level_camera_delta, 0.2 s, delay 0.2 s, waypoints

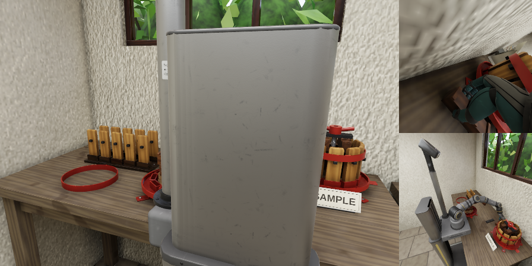R 347 415 1063, -9 99 -9, 99 7 -13, 27, tips 13 18 105, 20 57 106, 5 57 106. Base. Camera 444, 0 26 97, 100 0 0

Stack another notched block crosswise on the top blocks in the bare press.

R496486498500499499481t504534487i499488495m499484493 B500500500
